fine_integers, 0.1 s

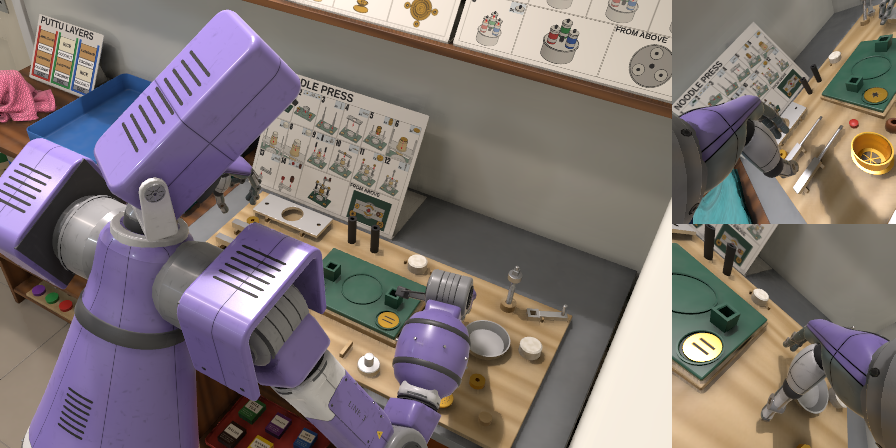R 477 -301 59, 0 0 -100, 99 14 0, 96, tips 16 -12 123, 23 103 125, 6 105 125, -10 40 66. L 468 196 161, 0 1 -100, -91 42 0, 47, tips 15 -16 124, 24 -78 125, 6 -77 125, -10 -41 66. Base. Camera -414 -585 1100, 65 39 -65, 52 -85 1
47682,-30123,5929,20636,23686,-73,9600,1551,-1179,12315,2330,10346,12508,638,10501,12530,-1002,4034,6607,46778,19603,16092,-16871,26431,38,4666,1514,-1598,12416,2364,-7789,12539,586,-7738,12532,-966,-4056,6642,0,0,0

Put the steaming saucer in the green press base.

47753,-30403,5385,20599,23701,-87,9586,1548,-1189,12344,2344,10537,12505,638,10484,12532,-1002,4062,6533,46770,19644,16102,-16871,26428,43,4731,1530,-1619,12398,2382,-7717,12561,585,-7758,12536,-965,-4062,6645,-1,4,0
